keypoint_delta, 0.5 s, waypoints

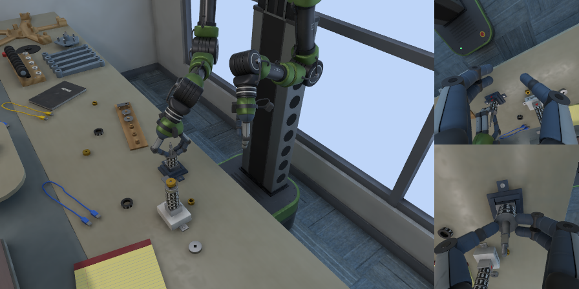R -146 774 896, -1 100 -3, 85 3 53, 24, tips 0 -20 129, 12 21 130, -12 20 131. L 92 676 868, 0 100 0, 4 0 -100, 46, tips 0 32 145, 12 -31 146, -12 -31 146. Base. Camera 848, 1 63 78, 100 -1 0

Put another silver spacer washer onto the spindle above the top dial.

R500500501495500497503500502t500498500i500502500m500502500 L500500500500500496500500504t500500500i500500500m500500500 B500500500
